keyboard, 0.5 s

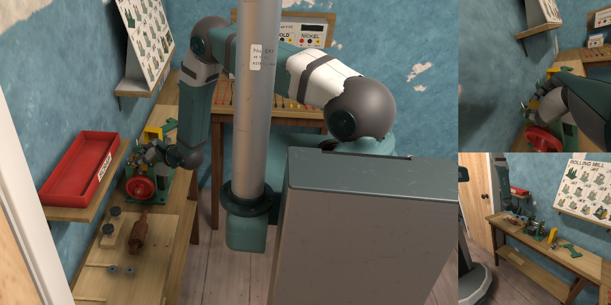R -269 734 985, -84 55 2, 1 -1 100, 13, tips 16 27 124, 15 66 125, 6 45 63. Base. Camera 890, 1 58 81, 100 -2 0

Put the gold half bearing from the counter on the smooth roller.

> a3 f4 s1 q3 l8 x13 thumb -3 -22 14 index -5 19 15
